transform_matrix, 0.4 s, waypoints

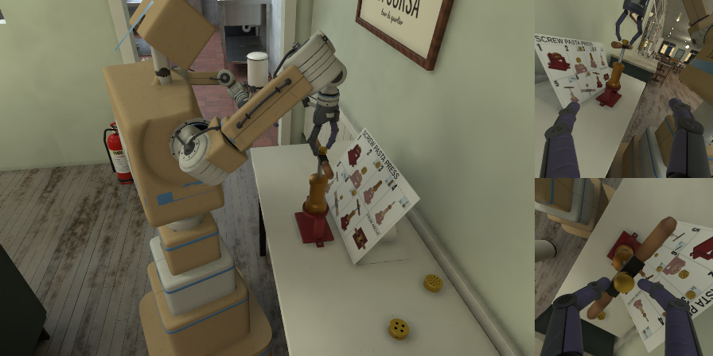R 414 -184 336, 0 0 -100, 97 25 0, 40, tips 0 -28 146, 0 28 147. L 386 180 256, -2 -98 -18, -94 -4 33, 126, tips 0 75 146, 0 -74 147. Base. Camera -142 -888 886, 37 71 -60, 89 -46 0
right matrix: -0.249 0.968 0.000 0.414 0.968 0.249 -0.001 -0.184 -0.001 0.000 -1.000 0.336; gripper: 0.040; thumb: 0.000 -0.028 0.146; index: 0.000 0.028 0.147
left matrix: 0.332 -0.943 -0.016 0.386 -0.173 -0.044 -0.984 0.180 0.927 0.329 -0.177 0.256; gripper: 0.126; thumb: 0.000 0.075 0.146; index: 0.000 -0.074 0.147
base: 0.000 0.000 0.000

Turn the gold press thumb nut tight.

right matrix: -0.540 0.842 -0.001 0.415 0.842 0.540 -0.002 -0.184 -0.001 -0.002 -1.000 0.334
left matrix: 0.331 -0.944 -0.016 0.386 -0.173 -0.044 -0.984 0.180 0.928 0.328 -0.178 0.256
